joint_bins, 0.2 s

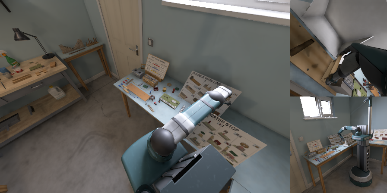R joints 87 76 45 97 163, 80 -542 79, 17 6 -98, -27 96 1, 63, tips 15 -8 124, 15 95 127, 6 45 63. Torso joints 772. Base. Camera 4 132 858, 53 -34 -78, -54 -84 0

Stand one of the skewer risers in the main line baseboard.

127 128 127 128 129 128 128 128 128 128 128 128 128 128 128 128 128 128 128
